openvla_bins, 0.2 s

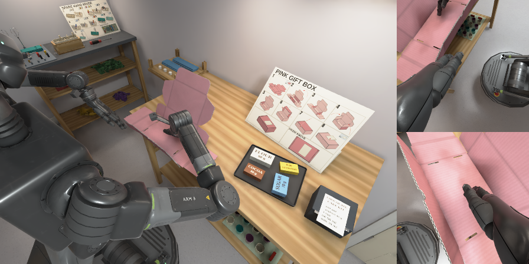R -136 70 883, -32 83 45, 5 -46 89, 29, tips 55 104 74, 26 143 97, 4 154 102, -18 145 98, -40 122 85. L -457 -20 902, -29 88 37, -93 -17 -33, 29, tips 56 -104 74, 26 -143 97, 4 -154 101, -17 -144 99, -40 -123 85. Base. Camera 1530, 0 -70 -72

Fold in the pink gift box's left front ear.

128 128 128 128 128 128 38 128 128 128 128 128 128 128 128 128 128 128 128 128 128 128 123 121 129 126 118 133 78 128 128 128 128 128 128 128 128 128 128 128 128 128 128 128 128 128 128
